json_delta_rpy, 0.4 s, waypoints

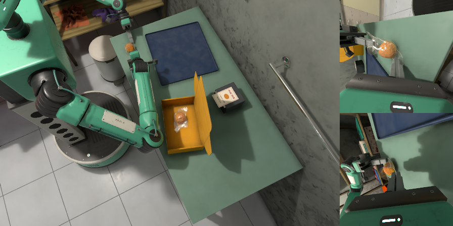R 442 54 39, 5 82 -57, -3 -57 -82, 2. L 472 170 16, -4 -77 -63, 4 63 -77, 0. Base. Camera 305 -747 1187, 15 33 -93, 91 -41 0

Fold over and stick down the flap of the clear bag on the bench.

{"right": {"position": {"x": 0.3, "y": -1.9, "z": 4.4}, "rotation": {"roll": 0.4, "pitch": -0.1, "yaw": 0.0}, "grip": 0.03}, "left": {"position": {"x": -0.3, "y": 0.7, "z": -3.7}, "rotation": {"roll": 0.5, "pitch": 0.0, "yaw": 0.0}}, "base": {"forward": 0.0, "left": -0.2, "turn_left": 0.0}}
